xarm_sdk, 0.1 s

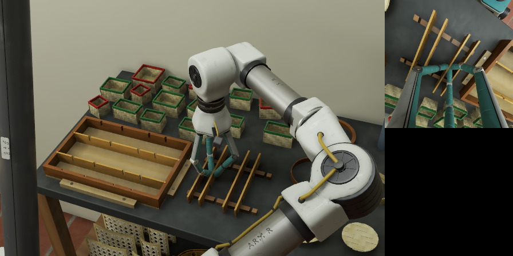R 577 -184 27, 0 0 -100, 10 100 0, 0, tips 0 -7 199, 5 4 198, -3 4 198. Base. Camera -245 -419 920, 71 24 -66, 29 -96 -4
arm.set_servo_cartesian([577.5, -183.6, 27.2, -180.0, 0.2, 174.4])
arm.set_gripper_position(0)
arm.move_thumb(0.0, -7.3, 199.0)
arm.move_index(4.7, 4.1, 198.2)
arm.move_middle(-3.4, 4.0, 198.5)
base.move(0.0, 0.0, 0.0)

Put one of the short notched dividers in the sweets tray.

arm.set_servo_cartesian([577.4, -183.2, 27.6, -180.0, 0.2, 174.4])
arm.set_gripper_position(94)
arm.move_thumb(0.0, 11.8, 191.0)
arm.move_index(-14.2, -9.7, 188.3)
arm.move_middle(16.4, -10.7, 188.0)
